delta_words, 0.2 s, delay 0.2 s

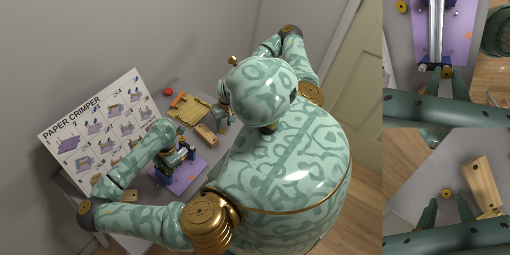R 142 941 777, 0 100 0, -93 0 -36, 38. L -78 887 529, 0 100 0, 67 0 -75, 23. Base. Camera 996, 1 78 63, 100 -1 0

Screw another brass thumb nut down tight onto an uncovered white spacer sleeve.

R left 1 tipaway 0 L left 1 down 1 ccw 46 tipleft 1 open 9 B500500500
